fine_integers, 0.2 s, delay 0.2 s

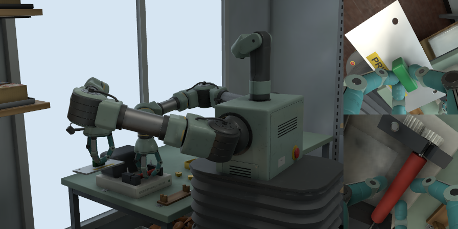R 523 -51 67, 0 -2 -100, -100 8 0, 32, tips 0 -28 146, 19 12 145, -19 11 145. L 510 216 196, 0 0 -100, 99 -11 0, 10, tips 0 19 146, 6 -7 142, -7 -7 142. Base. Camera -575 1279 658, 58 -79 -20, -81 -59 -3
52274,-5051,6685,21169,-22979,192,3246,0,-2834,14613,1896,1162,14486,-1904,1126,14491,50995,21638,19578,23336,20963,-29,989,0,1949,14626,621,-727,14250,-655,-727,14248,0,0,0

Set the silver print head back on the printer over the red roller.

52085,-5266,9680,21360,-22783,191,3708,0,-2772,14669,2271,1312,14584,-2235,1320,14591,50977,21623,19651,23343,20966,-10,0,0,384,13859,-169,105,13653,128,100,13649,-4,-13,0
